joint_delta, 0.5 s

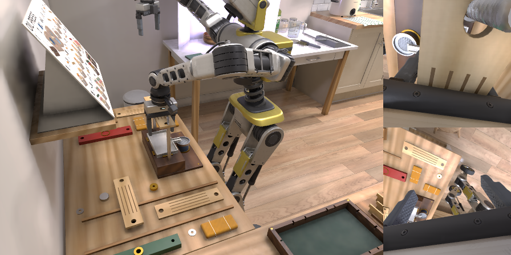R joints 151 66 -124 103 -63 108 -93, 360 -350 1192, 0 0 -100, -79 -61 0, 110. L joints 111 27 -125 101 -76 63 -24, 445 120 947, 3 0 -100, 100 2 3, 74. Torso joints 438. Base. Camera 650 957 1539, -30 -77 -56, -94 35 2

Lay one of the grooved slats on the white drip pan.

L539518532504548554477500 B500500500
